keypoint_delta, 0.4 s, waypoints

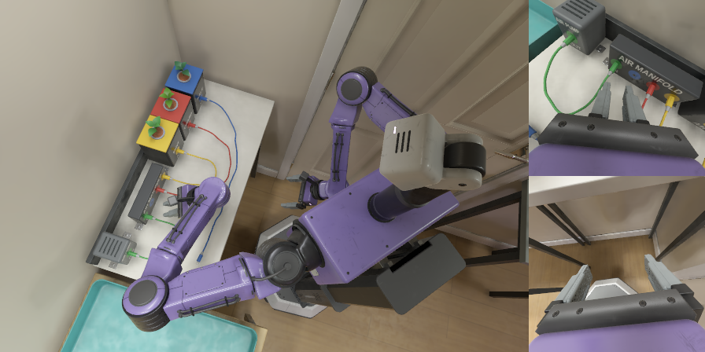R 184 1148 340, -66 74 14, 22 0 98, 94. L -218 1036 242, -73 68 -8, -12 0 99, 25. Base. Camera 1967, 8 94 33, 100 -8 0

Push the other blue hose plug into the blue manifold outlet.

R500500500 L532509478515503406558502424 B500500500
